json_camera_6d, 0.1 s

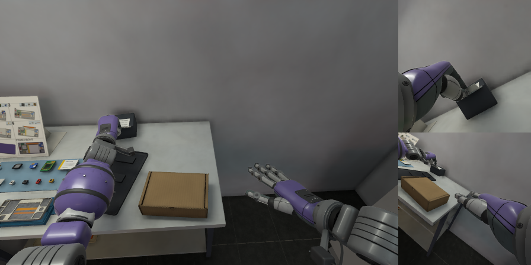R 172 191 461, -22 62 75, -26 -78 57, 49, tips 69 88 87, 34 146 93, 6 157 98, -23 148 93. L -316 -17 736, -16 9 98, 16 98 -6, 0, tips 15 -45 123, 17 -55 125, 7 -45 63, -10 -43 56. Base. Camera 549, 0 -76 -65
{"right": {"position": [0.172, 0.191, 0.461], "rotation": [-0.940, 0.065, -0.335, -0.257, -0.780, 0.571], "gripper": 0.049, "thumb": [0.069, 0.088, 0.087], "index": [0.034, 0.146, 0.093], "middle": [0.006, 0.157, 0.098], "ring": [-0.023, 0.148, 0.093]}, "left": {"position": [-0.316, -0.017, 0.736], "rotation": [0.974, -0.151, 0.168, 0.163, 0.985, -0.061], "gripper": 0.000, "thumb": [0.015, -0.045, 0.123], "index": [0.017, -0.055, 0.125], "middle": [0.007, -0.045, 0.063], "ring": [-0.010, -0.043, 0.056]}, "base": [0.000, 0.000, 0.000]}

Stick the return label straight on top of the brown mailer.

{"right": {"position": [0.172, 0.191, 0.462], "rotation": [-0.940, 0.065, -0.335, -0.257, -0.779, 0.571], "gripper": 0.049, "thumb": [0.068, 0.087, 0.086], "index": [0.034, 0.147, 0.093], "middle": [0.006, 0.157, 0.098], "ring": [-0.023, 0.149, 0.093]}, "left": {"position": [-0.315, -0.022, 0.727], "rotation": [0.974, -0.151, 0.168, 0.163, 0.985, -0.062], "gripper": 0.000, "thumb": [0.017, -0.061, 0.116], "index": [0.020, -0.034, 0.116], "middle": [0.006, -0.045, 0.063], "ring": [-0.010, -0.043, 0.056]}, "base": [0.000, 0.000, 0.000]}
